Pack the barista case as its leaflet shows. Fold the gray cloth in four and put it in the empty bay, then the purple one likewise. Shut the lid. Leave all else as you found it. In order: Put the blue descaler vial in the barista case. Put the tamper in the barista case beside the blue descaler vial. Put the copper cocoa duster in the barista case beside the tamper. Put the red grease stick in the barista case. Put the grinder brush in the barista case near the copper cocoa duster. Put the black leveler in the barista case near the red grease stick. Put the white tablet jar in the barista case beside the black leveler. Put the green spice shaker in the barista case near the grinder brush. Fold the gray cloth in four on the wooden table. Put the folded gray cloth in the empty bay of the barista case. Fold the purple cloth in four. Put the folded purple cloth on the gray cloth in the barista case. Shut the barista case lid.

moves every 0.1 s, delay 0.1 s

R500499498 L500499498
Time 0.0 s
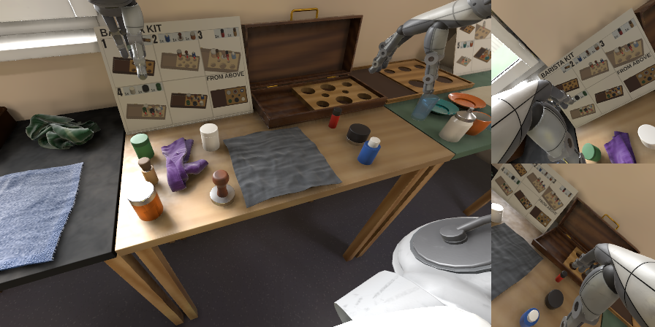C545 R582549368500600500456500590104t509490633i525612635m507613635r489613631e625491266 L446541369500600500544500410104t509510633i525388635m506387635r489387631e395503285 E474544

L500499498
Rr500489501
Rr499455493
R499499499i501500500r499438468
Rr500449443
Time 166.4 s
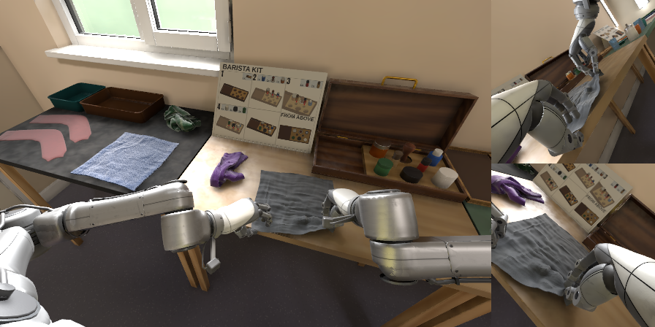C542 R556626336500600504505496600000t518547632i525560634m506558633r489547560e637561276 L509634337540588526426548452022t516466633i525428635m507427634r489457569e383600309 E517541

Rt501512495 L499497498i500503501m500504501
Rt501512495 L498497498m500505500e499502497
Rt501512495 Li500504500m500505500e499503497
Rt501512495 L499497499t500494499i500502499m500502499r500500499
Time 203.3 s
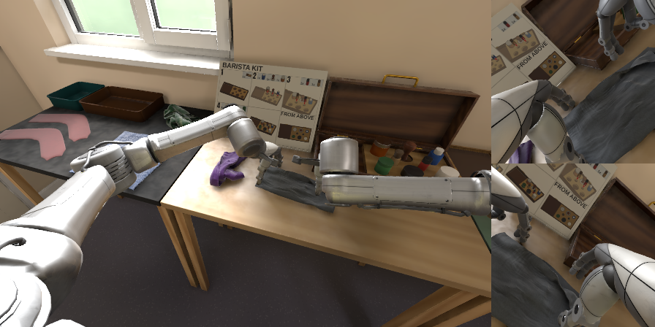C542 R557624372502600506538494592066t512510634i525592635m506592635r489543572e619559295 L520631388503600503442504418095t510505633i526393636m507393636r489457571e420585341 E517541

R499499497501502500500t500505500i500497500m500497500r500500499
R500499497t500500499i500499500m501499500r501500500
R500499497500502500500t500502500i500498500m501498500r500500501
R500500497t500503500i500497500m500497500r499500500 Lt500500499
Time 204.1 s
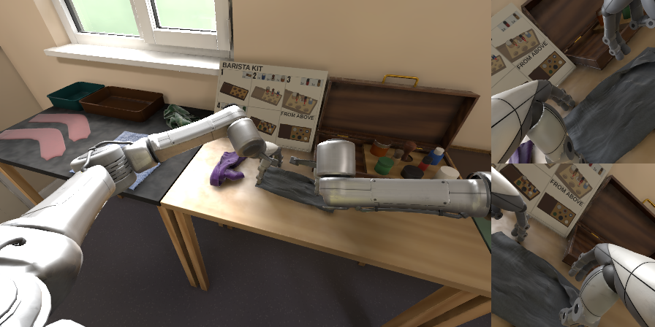C542 R557624370503600506543493590057t513514634i525587635m507588635r489543571e619560295 L520631388503600503442504418096t510505633i526393636m507393636r489457571e420585341 E517541

R500500497500502500500t500501500
R500499497t500503500
R500499497501502500500t500501500i500499500m500499500
R500499497501502500500t500504500i500498500m500498500
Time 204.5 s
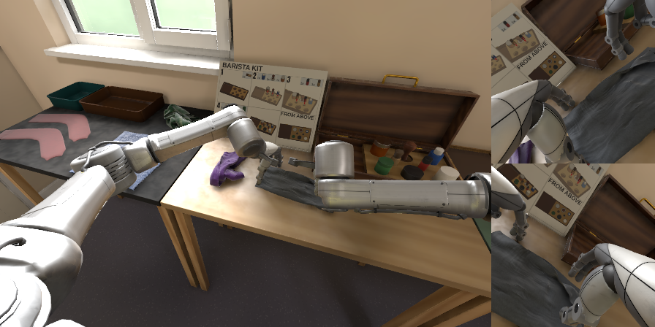C542 R557624369504600507545492589054t513516634i525586635m507586635r490543571e618561295 L520631388503600503442504418096t510505633i526393636m507393636r489457571e420585341 E517541

R499500497500502500500t500501500
R499500497500502500500t500504500i500498500m500498500
R500499497t500501500 Lt500500501
R500499496501501499500
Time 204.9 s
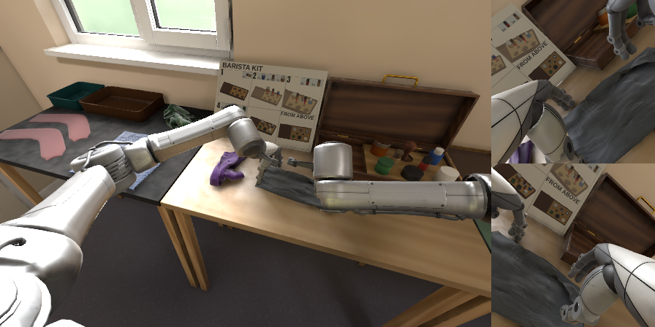C542 R557625368504600507547492588049t513519634i525584635m507584635r490543571e618561295 L520631388503600503442504418096t510505633i526393636m507393636r489457571e420585341 E517541

R500499497501502499500i500498500m500499500 Lt500499501
R499500497 Lt500499500
R499500497500502500500t500501500m500498500
R500500497500502500500t500504500i500499500
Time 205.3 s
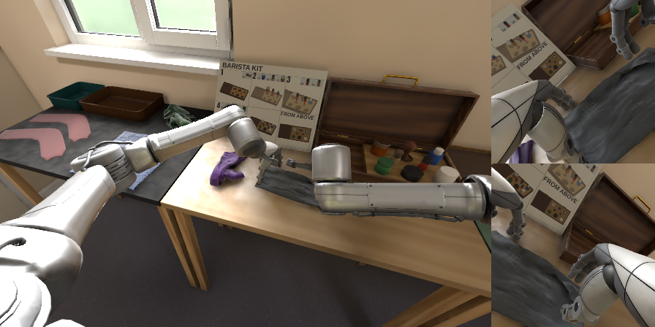C542 R557624367505600508549491587046t513519634i525582635m507583635r490543571e618562296 L520631388503600503442504418095t510505634i526393636m507393636r489457571e420585341 E517541

R500499497500502500500t501509498i500496499m500496499r500500498
R500499497t500501500i500499500m500499500r499500500
R500499497501502500500t500505500i500497500m500497500r500500499
R500499497t499497501i500500501m500500501r500500501
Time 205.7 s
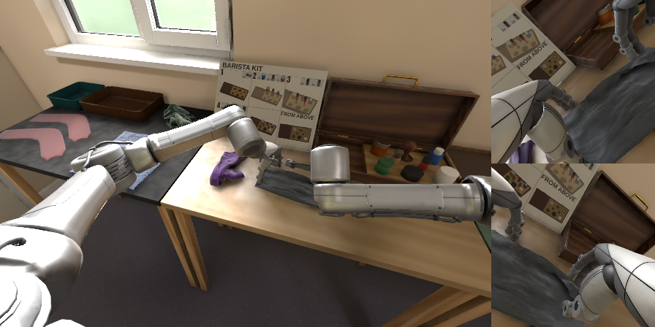C542 R557625366505600508551491585038t514525633i525579635m507579635r489543570e617562296 L520631388503600503442504418096t510505634i526393636m507393636r489457571e420585341 E517541

R499500497500502499500t500503500i500498500m500498500
R499500497500502499500t500498500i500499500m500499500e498498502
R500499497t500499500i500498500m500498500
R500499497501501500500t500499500
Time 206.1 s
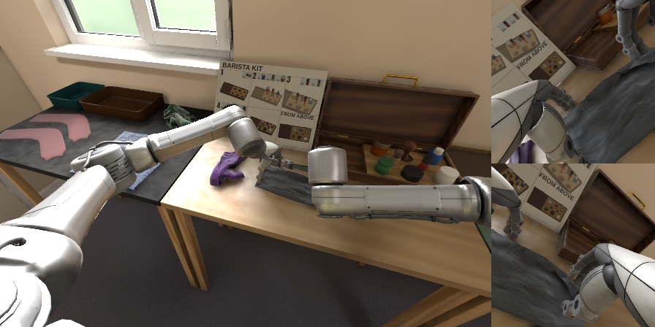C542 R556625366506599508554490584036t514525634i525578635m507578635r489543571e617562296 L520631388503600503442504418096t509505634i526393636m507393636r489457571e420585341 E517541

R500499497501502500500t500501500i500498500m500499500
R500499497500502500500t500504500m500498500
R500499497500502500500t501509499i500496499m500496499r500500498
Rt499500500i500499500m500499500r500500501 Lt500500499
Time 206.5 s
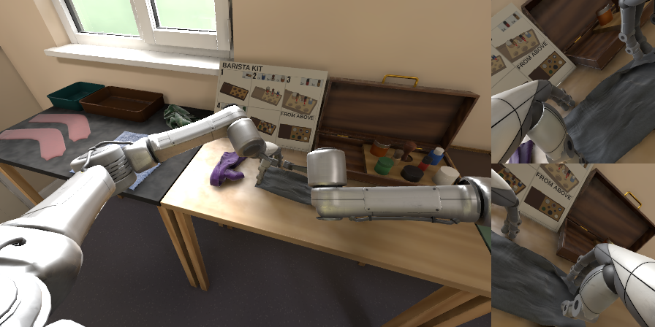C542 R556625365506599509556489582034t514526634i525576636m507576635r489543571e616563297 L520631388503600503442504418096t510505634i526393636m507393636r489457571e420585341 E517541

R500500497501502500500t500504499i500496499m500497499r500500499
Rt500498500i500500501m500500501r500500501
R499499497500502499500i500499500m500499500
R499499497500502499500t500501500 Lt500499501
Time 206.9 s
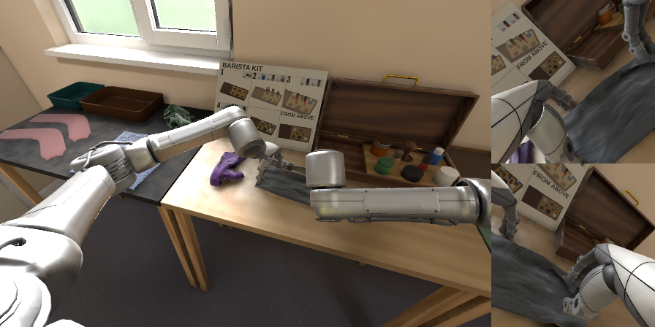C542 R556625364506599510558488581026t515530633i525572635m507573635r489543571e616563297 L520631388503600503442504418096t509506633i526393636m507393636r489457571e420585341 E517541

R499499497t500508499i500496499m500496499r500500498
R500500497500501500500t500501500i500499500m500498500r499500500
R500499497501502500500t500502500i500498500m500498500r500500499
R500500497501502500500t499497501i500501501m500500501r500500501
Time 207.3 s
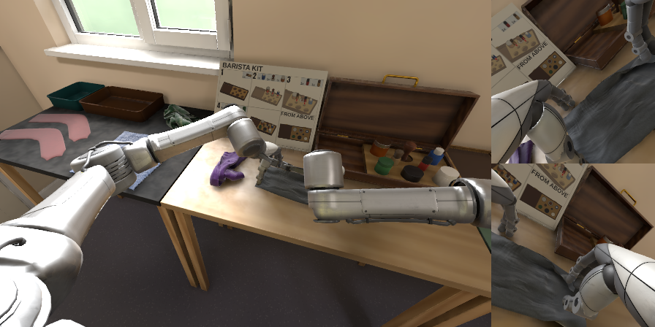C542 R556625363508599509559488580021t516533633i525570635m507571635r489543570e615564297 L520631388503600503442504418096t510505634i526393636m507393636r489457571e420585341 E517541

Rt500501500i500499500m500499500
R500501498500501500500t500508498i500496499m500496499r500500499
R500502498t500501500i500497500m500498500r500500501
R500504498500501500500t500501500i500499500m500499500r500500501
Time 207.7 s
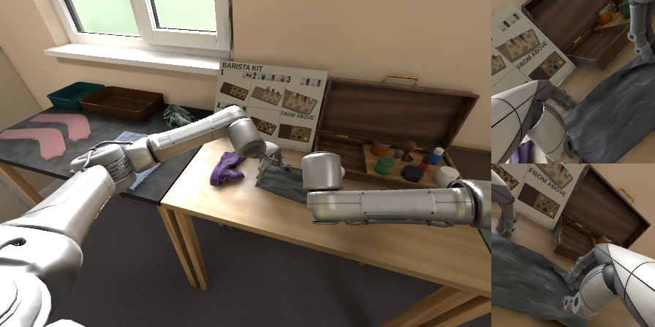C542 R556625363508599510561487578019t516534633i525569635m507569635r489543571e615564297 L520631388503600503442504418096t510505634i526393636m507393636r489457571e420585341 E517541

R500505498t499496502m500500501
R500507498500501500500t499497501
R500509498t500504499i500497499m500497499r500500499
R500509499t500502500i500500501m500498500r500500499
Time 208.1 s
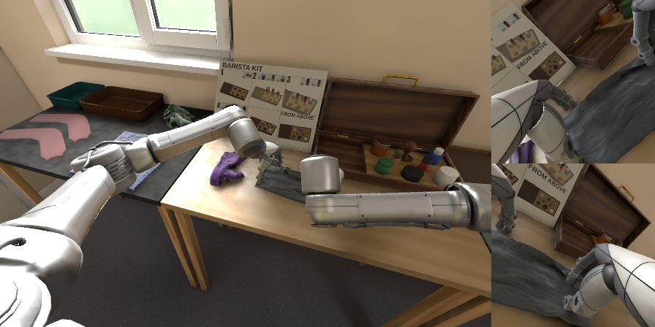C542 R556628362508599510562487577019t516533634i525568635m507568636r489543572e615566297 L520631388503600503442504418096t510505634i526393636m507393636r489457571e420585341 E517541

R500507499t500499500i500501501m500501500r501500500
R501503500499500501500t500498501r500500501
R502501501498500502500
Rt500498501e500496501 L500500499
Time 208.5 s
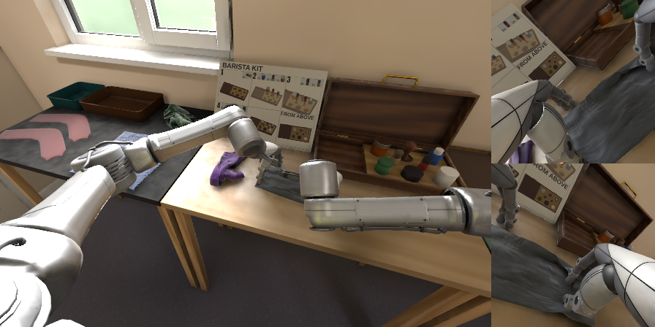C542 R556631362507599509562488577017t516535634i525568636m507568635r490543571e614568297 L520631388503600503442504418096t510505634i526393636m507393636r489457571e420585341 E517541

Rt500498500
hold
Rt500498500
Rt499497500i500501499m500501500
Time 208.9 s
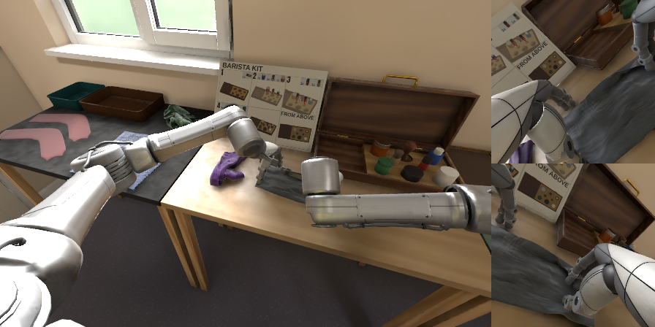C542 R556631363506600508562490578019t516534634i525568636m507568635r489543572e615567297 L520631389503600503442504418096t510505634i526393636m507393636r489457571e420585341 E517541

R501500500499500500500t499496500i500502499m500502500
R502501501t499495501i500502500
R502500501499500501500t499493501i500504501m500503500
R502500501t499494501
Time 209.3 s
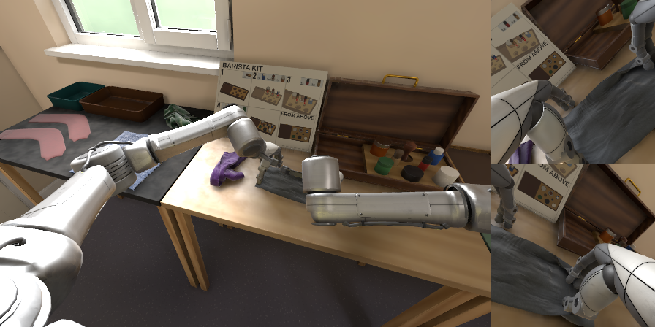C542 R557631363506600507562491578023t515531634i525570635m507570635r489543572e615566297 L520631388503600503442504418096t510505634i526393636m507393636r489457571e420585341 E517541

R503501501t499492500i500504500m500504500
R502501501t499495500i500501500m500501500
R502501501499500500500t499493500i500503500m500504500
R502501501499500501500i500502500m500502500
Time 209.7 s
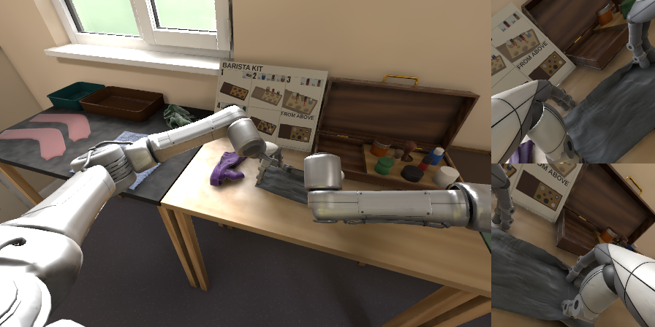C542 R557631364505600506563492578032t514525634i525574636m507574635r489543572e615566297 L520631388503600503442504418096t510505634i526393636m507393636r489457571e420585341 E517541

R502501501t499491500i500505500m500505500
R502500501t499494500i500502500m500502500
R502500501500500500500t499492500i500504500m500505500
R502501501t499495500m500503500
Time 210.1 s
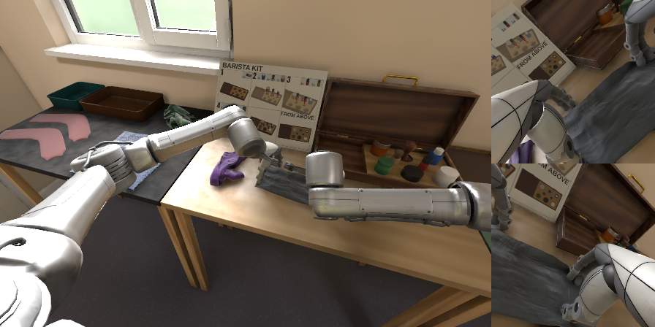C542 R558631365504600505563494578042t514520634i525578636m507578635r489543572e615566297 L520631388503600503442504418096t510505634i526393636m507393636r489457571e420585341 E517541

R502501501t499492500i500505500m500505500
R502500501500500500500t499495500i500503500m500502500
R502500501t499493500i500505500m500505500 Lt500501500
R502501501t499496500i500503500m500502500
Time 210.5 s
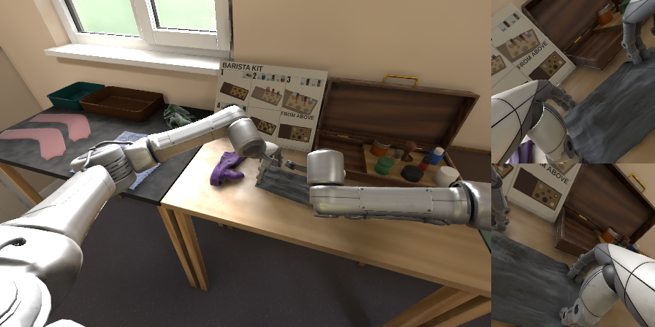C542 R559631366504600505563494578052t513514634i525583636m507583635r489543572e616566297 L520631388503600503442504418096t510505634i526393636m507393636r489457571e420585341 E517541

R502500500500500500500t499494500i500505500m500505500
R502500500t499496500i500502500m500502500
R502501501t499494500i500505500m500505500
R502500501500500500500t499497500i500503500m500503500
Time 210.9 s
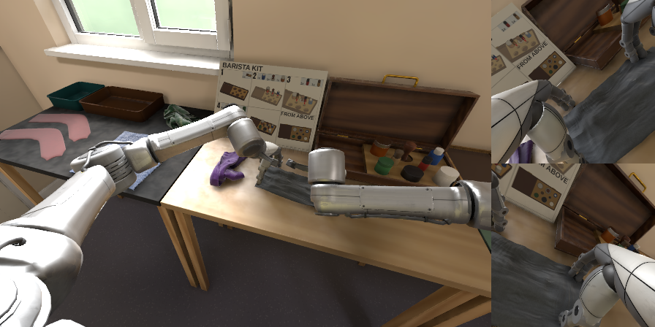C542 R560631367503600504563495578062t512509634i525587636m507587635r489543572e616566296 L520631388503600503443504418096t509505634i526393636m507393636r489457571e420585341 E517541

R502500501t499495500i500505500m500506500
R503500501500500500500t499497500i500503500m500503500
R502500501t499495500i500505500m500505500 Lt500500499
R502500501i500503500m500503500
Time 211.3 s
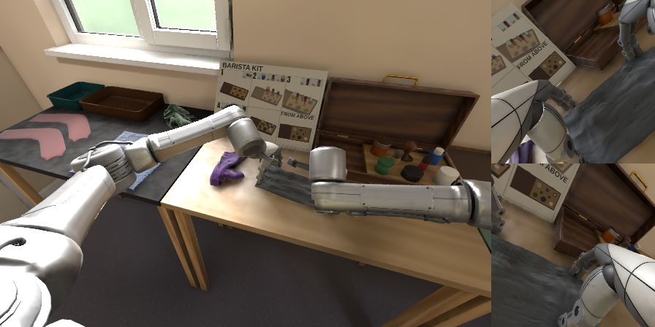C542 R561631368503600504563495577072t511505634i526593636m507592635r489543572e616566296 L520631388503600503443504418096t509505634i526393636m507393636r489457571e420585341 E517541

R502500501500499500500t499495500i500505500m500505500
R502500501i500503500
R502500501t499495500i500505500m500505500
R502500501500500500500 Lt500500501
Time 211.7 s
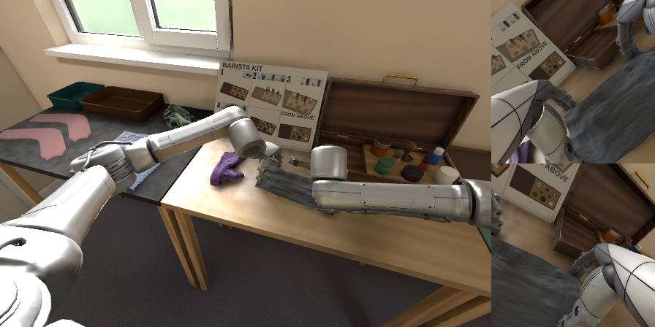C542 R561631369503600503563496578082t510500634i526598636m507598635r489543572e616566296 L520631388503600503443504418096t510505633i526393636m507393636r489457571e420585341 E517541

R502500501t499496499i500504500m500504500
R502500501t499496499i500504500m500504500
R502499501t499496499i500504500m500504500
R502499501
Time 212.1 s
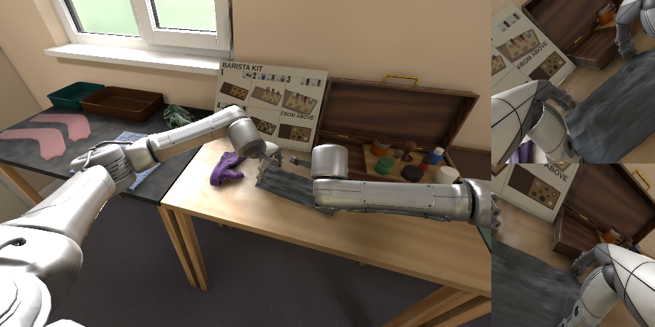C542 R562631369503600503563496578092t510495633i526604636m507603635r489543572e616566296 L520631388503600503443504418096t510505634i526393636m507393636r489457571e420585341 E517541

R502499502t499496500i500503500m500504500
Rt500500501
R501499500t500502501
Rt500503501
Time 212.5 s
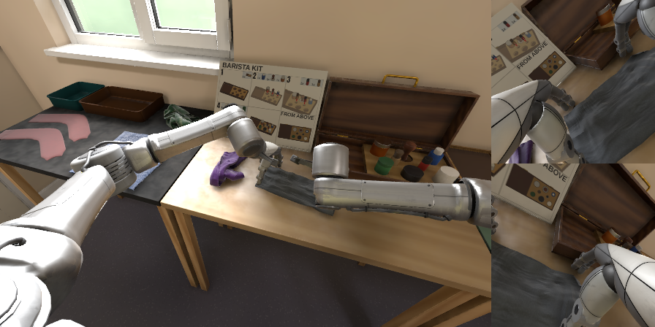C542 R563631370503600503563496578100t509492633i526607636m507607635r489543572e616565296 L520631388503600503443504418096t510505634i526393636m507393636r489457571e420585341 E517541

Rt500503501
Rt500503501
hold
R500496499t500503500 L500497499
R500493499 L500493499
R500489499 L500487499t500501499
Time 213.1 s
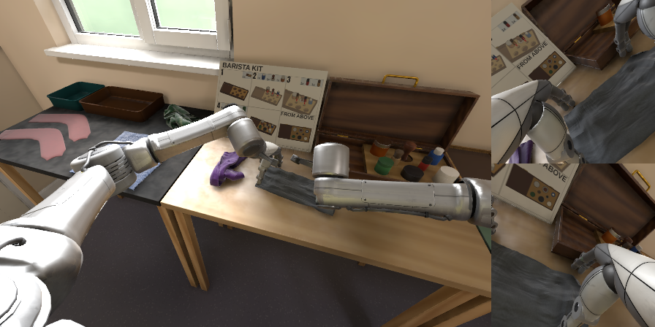C542 R563631370503600503563496578097t509495634i526607636m507608635r489543572e616565296 L520631388503600503443504418096t510505634i526393636m507393636r489457571e420585341 E517541

R500486499t500499500 L500482499t500501500
R500486499e500489502 L498480499t500499500
R500488499500499500500e501490501 L495480500500500501500t500498500i500501500m500501500
R499489499500497500500 L488481501t500494501i500502501m500502500
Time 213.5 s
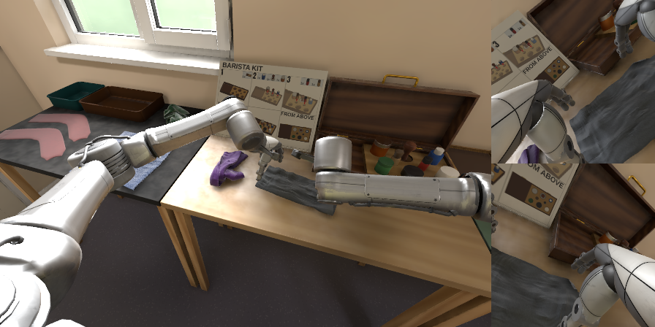C542 R563626370503600503563496578096t509495634i526607636m507608635r489543572e617562296 L520624388503600504442505418096t509506634i526393636m507393636r489457571e419581342 E517541

R497492499500495500500m500499500 L482481501t500499500i500501500m500501500
R495495499500491500500t500502500i500499500m500498500r500500499 L477481502t500499500i499500500
R494497499500487500500t500508501i500497500m500495500r500500497 L474482503499500500500t500495501i500502500m500502500r500500499
R494498499500485500500t500501500i500499500m500499500r500500499 L473483503t500500499i500500499m500501500r500500501
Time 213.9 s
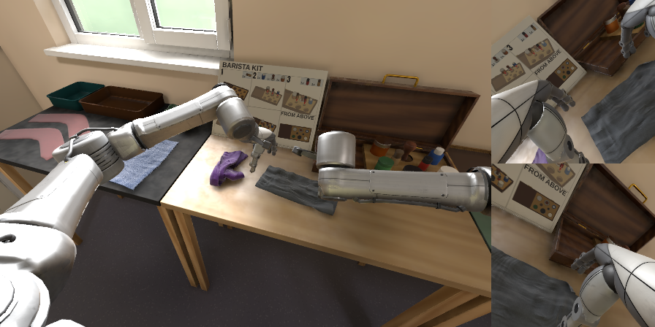C542 R561623370503600503556496583095t510496634i526607636m507607635r489543572e618559295 L513617389502600504442504418092t510502634i526394636m507395636r489457571e414576341 E517541

R494499499500484500500t500503500i500499500m500498500 L473483502499499501500t500498500i500503500m500504500r500500501
R493500498500483501500t500497499m500501500r500500502 L472483502t500499500i500504500m500504500r500500501e483492494
R493500498500483501500t500501500m500498500r500500501 L472483503499500501500t500496501i500502501m500502500r500500499
R493499499500483500500t500508501i500496501m500494500r500500498 L472483503t500490501i500504501m500504500r500500497
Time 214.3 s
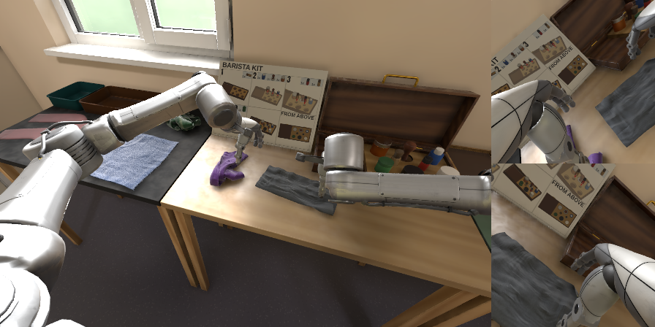C542 R559622370502600503535496593089t510499634i526605636m507604635r489543571e621559293 L501610391501600502443503418086t510500634i526398636m507398636r489457572e405572339 E517541

R493499499500483500500t500501500i500499500m500499500r500500501e505495496 L472483503t500500499i500501500m500503500r500500499
R493499499500483501500t500501500m500499500r500500501e505494496 L472482502499499501500t500501499i500501499m500503500r500500501
R493499499500483501500t499505500i500498500m500497500r500500498 L473482502t500501499i500500499m500503500
R493500499500484501500t500499499i500500499m500501500r500501500 L474483502t501497500i500503500
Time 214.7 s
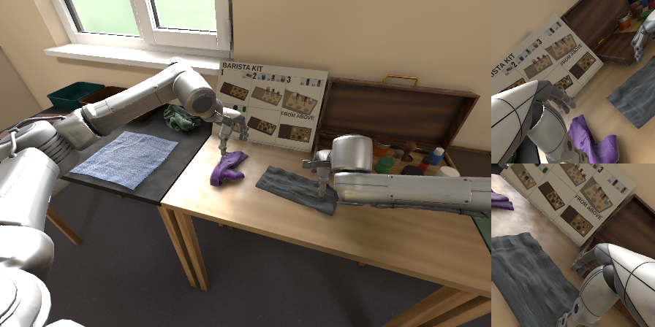C542 R555623370501600503511497599085t510502635i526603636m507602635r489543571e624557291 L489603392501600501443502418079t511496634i526400636m507402636r489457571e396567335 E517541

R494500499500484500500i500501500m500499500r500500501 L474484503t501496500i500504500m500503500
R494499499500483500500t500504500i500497500m500497500r500500499 L477486502499500501500i500504500
R493499499500483501500t500499500i500499500m500499500r500500501 L482488501i500503500m500502500
R493500498500484501500t500502500i500501500m499500500r500500501 L488491501t500495500i500501500m500503500r500500499
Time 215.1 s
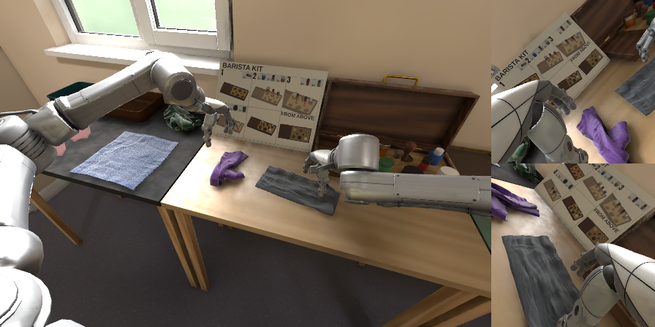C542 R552623370501600503486497599082t511503634i526602636m507599635r489544571e626555290 L478597394500600501444500417072t512493634i525404636m507405636r489457572e389562331 E517541

R493500498500484501500t500498500i500501500m500501500 L493494500t500499500m500501500r500500499
R493499499500483500500i500501500e499489501 L497497499i500501500r500500501
R494499499500483500500t500504500i500497500m500497500r500500499e497486504 Lt500502500m500499500r500500501e502504501
R494499499500484501500t500499500i500501500m500499500r500500499e496486504 Le503505502
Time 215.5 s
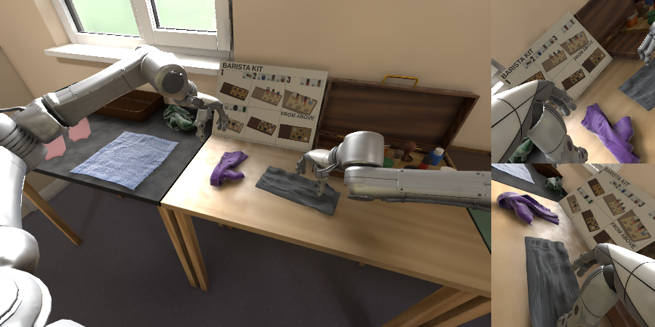C542 R549624370500600503462497593081t511503634i526602636m507599635r489544572e626553290 L474595394500600500443500418068t512491634i525405636m507407636r489457571e387561329 E517541

R493500498500484501500t500501500i500498500m500499500r500499500
R493499499500483500500i500497500r500500501
R493499499500483500500t500502500m500499500
R493499499500483500500i500497500
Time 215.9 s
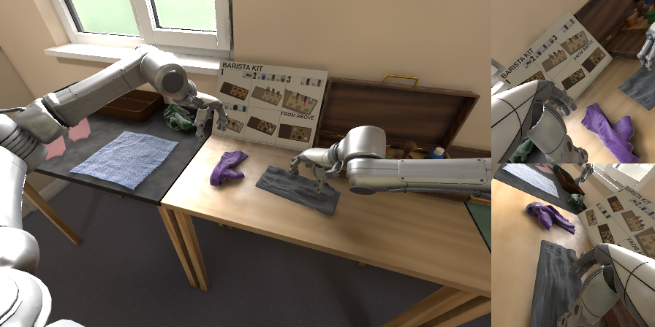C542 R546623370499600503441497580078t511504634i526600636m507597635r489543571e624546291 L474594394500600500443500417069t512492634i525406636m507407636r489457572e387561330 E517541

R493499498500483500500t500501500i500501500m500498500r500500499
R493499499499484500500t500508500i500497500m500495500r500500497
R494499499500485500500t500501500i500499500m500499500r500500499
R494499498500486500500i500497500r500500501
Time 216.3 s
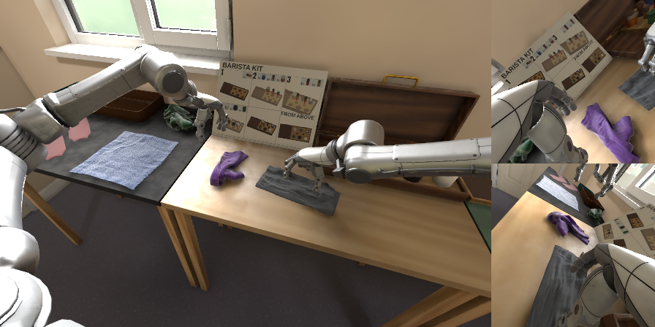C542 R543623370498600502423498563073t511507634i526598636m507595635r489544570e619537295 L474594394500600500443500417069t512492634i525406636m507407636r489457572e387561330 E517541

R495499498500488500500m500501500
R497500498500491500500
R498499498500495500500
R499499498500498500500
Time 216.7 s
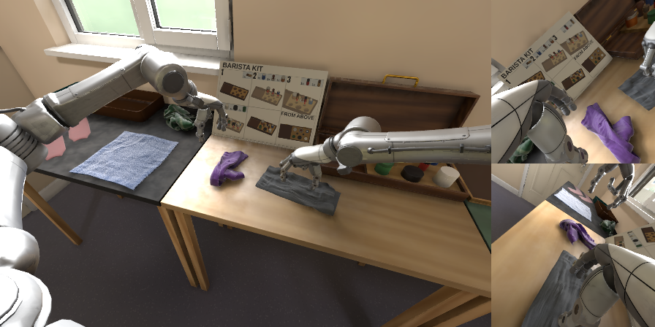C542 R541624370498600502413497549072t511507634i526595636m507595635r489543571e617538297 L474594394500600500443500417069t512492634i525406636m507407636r489457572e387561330 E517541

R500499498500499500500
hold
hold
hold
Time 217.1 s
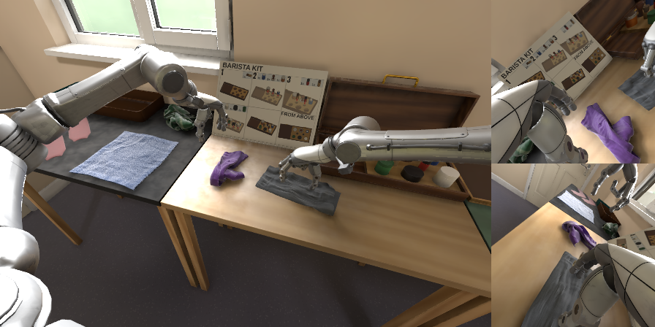C542 R540623370498600501412497547072t511507634i526595636m507595635r489544571e617539297 L474594394500600500443500417069t512492634i525406636m507407636r489457572e387561330 E517541

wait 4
R501502498
R501506498
R500509498e496506504
R500510499
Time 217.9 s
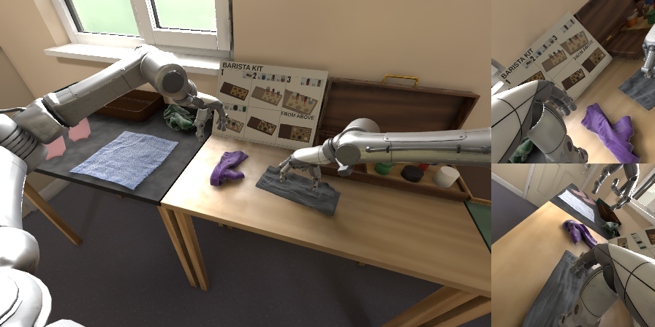C542 R540625370498600501412497547072t511507634i526595636m507595635r489544571e617540297 L474594394500600500443500417069t512492634i525406636m507407636r489457572e387561330 E517541

R500510499 L501499498
R500510498
R500509498
R501507498
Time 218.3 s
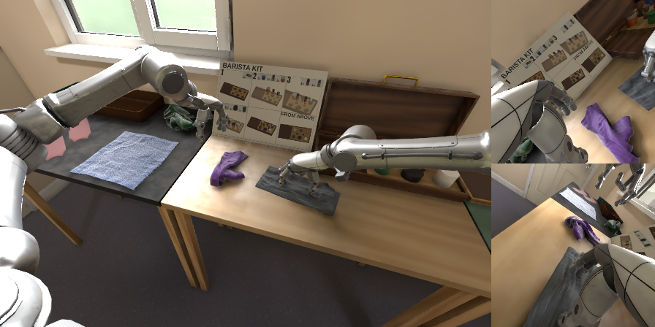C542 R540630370498600501412497547072t511507634i526595636m507595635r489544571e616542298 L474594394500600500444500417069t512492634i525406636m507407636r489457572e387561330 E517541

R500503498
R500501498
Rt500501500i500499500m500498500
Ri500501500
Rt500509500i500497500m500495500r500500498
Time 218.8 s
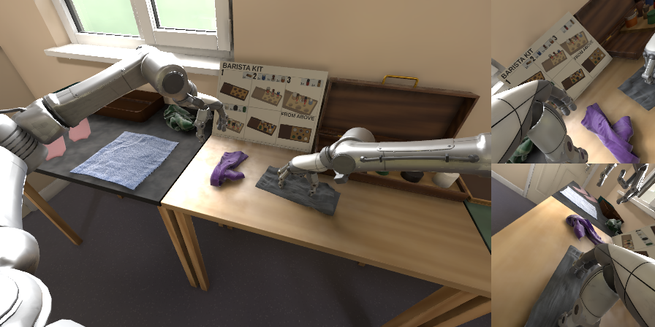C542 R540631370498600501412498547072t511507634i526595636m507594635r489544571e616543299 L474594394500600500443500418069t512492634i525406636m507407636r489457572e387561330 E517541

Rt500501500i500499500m500499500r501500500
Rt500504500m500498500r500500501
Rt501513499i500495500m500493499r500500498
Rt501522498i499490500m500489498
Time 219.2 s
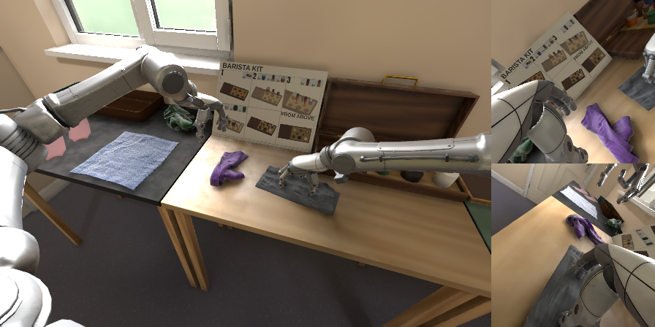C542 R540631370498600501412498547068t512508634i526594636m507591635r490543571e615543299 L474594394500600500443500418069t512492634i525406636m507407636r489457572e387561330 E517541

Rt501521498i499490499m500490498r500500497
Rt499492500i500502499m500506501r500500502
Rt497482501i501506500r500500503
Rt497480500m500508501
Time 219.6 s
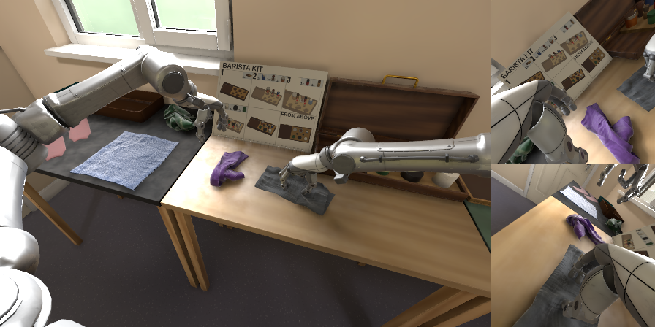C542 R540632370498600501412498547042t514525633i525585635m507582634r489543569e615543298 L474594394500600500443500418069t512492634i525406636m507407636r489457572e387561330 E517541

R501500498t498486500
R501499499t499491500
R500499499t499495500
Rt500499500
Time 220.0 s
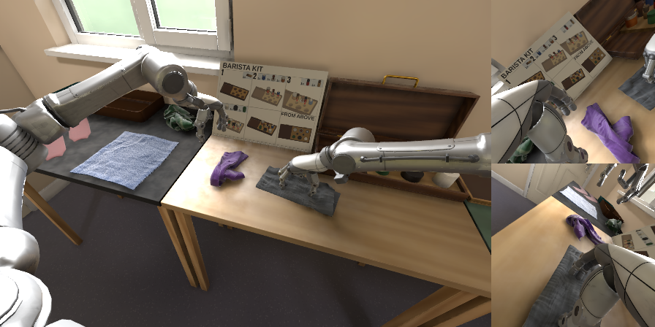C542 R540631370498600501412498547069t511505634i526591636m507590635r489544571e616543298 L474594394500600500443500417069t512492634i525406636m507407636r489457572e387561330 E517541

R500499498t500502500
Rt501503500
Rt501505500
Rt501505500
Rt501505500
Rt501504500
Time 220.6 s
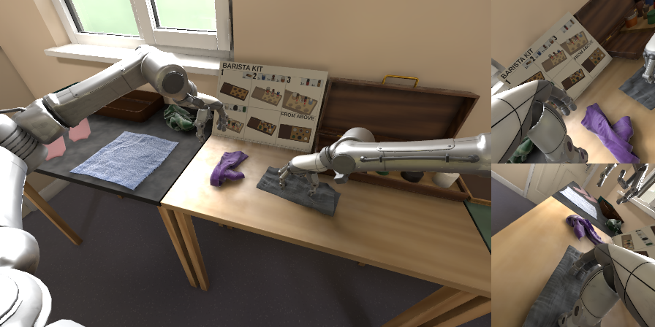C542 R540631370498600501412497547067t512507634i526591636m507590635r489544571e616543298 L474594394500600500443500418069t512492634i525406636m507407636r489457572e387561330 E517541

Rt501504501
hold
Rm500501500
Rt500501500i500501500
R501501498i500500499m500499500
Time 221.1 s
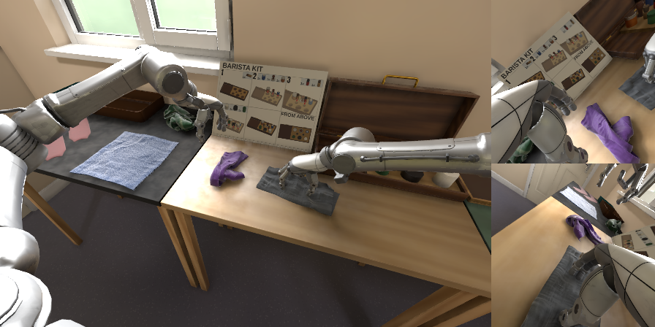C542 R540631370498600501412497547064t512511634i526591635m507591635r489544571e616543298 L474594394500600500443500417069t512492634i525406636m507407636r489457572e387561330 E517541

Ri500499500m500499500
Rt500507500i500496500m500496500r500500499
Rt500501500i500498500m500499500r500500501
Rt500502500m500499500r500500501
Rt500509499i500496500m500496499r500500499
Rt500501500i500498500m500498500r500500499
